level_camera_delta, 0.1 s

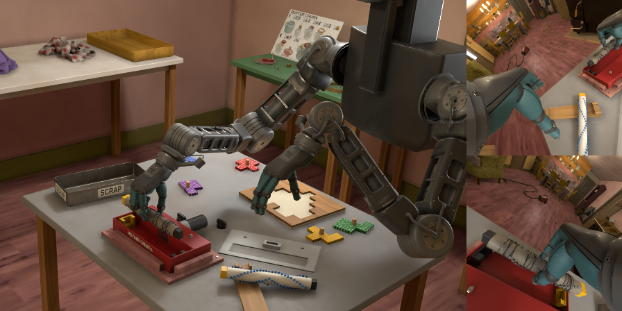R -177 832 1510, -9 99 -8, -73 -12 -67, 29, tips 14 4 124, 17 51 125, 6 44 75, -10 40 66. L 143 685 1347, 0 100 0, 84 0 54, 96, tips 15 12 123, 21 -106 124, 4 -106 125, -13 -107 122. Base. Camera 947, 2 39 92, 100 -6 0

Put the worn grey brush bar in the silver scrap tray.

R493500512500507500486t500507500i501493498m500500500r500500500 L500500500 B500500500
